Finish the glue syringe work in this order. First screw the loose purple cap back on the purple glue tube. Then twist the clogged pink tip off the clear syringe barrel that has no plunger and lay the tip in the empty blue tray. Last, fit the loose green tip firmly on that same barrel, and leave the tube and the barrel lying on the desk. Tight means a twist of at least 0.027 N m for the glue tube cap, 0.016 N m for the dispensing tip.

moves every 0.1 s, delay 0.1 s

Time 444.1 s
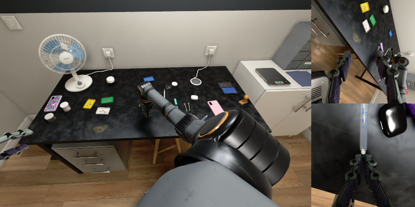C548 R488682384501600499588500547005e535617318 L389612304516565574539427556048e430620215

R500499499
hold
hold
R500496499
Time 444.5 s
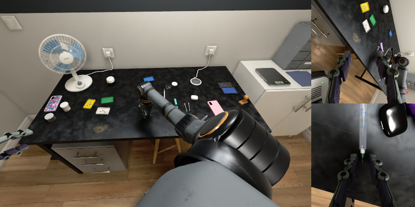C548 R488682384501600499588500547024e534617318 L389612304516565574539427556048e430620215

R500492499
R501483499
R501474499
R500466499500500501536
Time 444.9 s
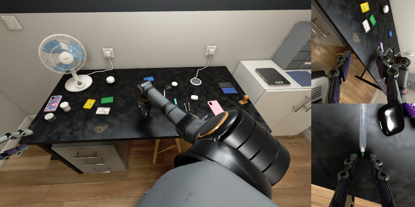C548 R488679384501600500588500547024e535616318 L389612304516565574539427556048e430620215

R500464499
R500468499500500500500
R501476499
R500485499
